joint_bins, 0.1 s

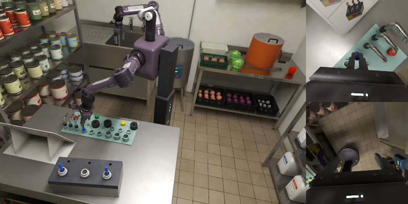R joints -35 144 46 99 -79 40 139, 484 -241 354, 0 0 -100, 0 -100 0, 110. L joints 59 119 -91 117 -46 -15 141, 260 589 94, 19 28 -94, 82 -57 -1, 11. Torso joints 749. Base. Camera -557 1283 1109, 31 -71 -63, -90 -44 6

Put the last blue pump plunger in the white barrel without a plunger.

128 128 128 128 128 128 128 255 129 133 135 131 121 132 129 17 128 128 128 128
